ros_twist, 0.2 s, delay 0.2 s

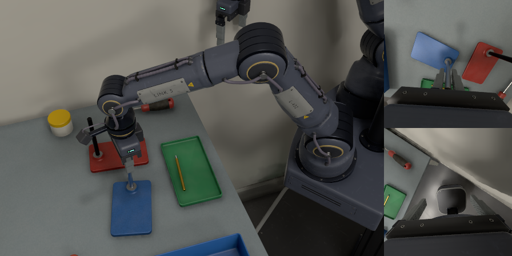R 445 22 210, 0 0 -100, 0 -100 0, 110. L 434 516 111, 0 0 -100, 87 -49 0, 19. Camera -110 1005 975, 40 -57 -72, -82 -57 -1

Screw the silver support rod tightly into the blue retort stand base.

right_twist: {linear: {x: 0.000, y: 0.000, z: 0.000}, angular: {x: 0.00, y: 0.00, z: 0.00}}
right_gripper: {position: 0.110}
left_twist: {linear: {x: -0.001, y: -0.006, z: -0.002}, angular: {x: 0.02, y: -0.03, z: 2.04}}
left_gripper: {position: 0.019}
